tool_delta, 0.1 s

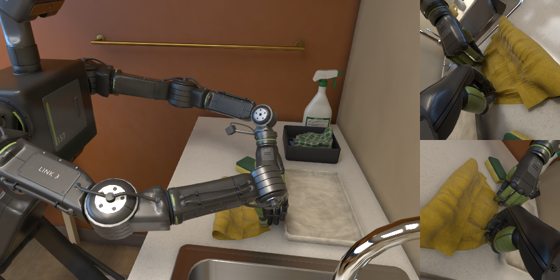R 144 559 618, 10 99 -1, 23 -2 97, 0, tips 17 46 120, 21 58 124, 4 57 123, -13 56 122, -28 58 109. L 162 559 748, 11 99 -2, 6 1 100, 0, tips 16 -43 121, 20 -57 124, 4 -57 124, -12 -55 121, -27 -57 109. Base. Camera 1483, 0 46 89, 100 0 0

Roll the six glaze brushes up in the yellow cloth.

R501501505501500500500t500509496i500492497m500499499r500500500l500500500 L500499506499500500500t501487495i500510497m500502499r500500500l500500500 B500500500
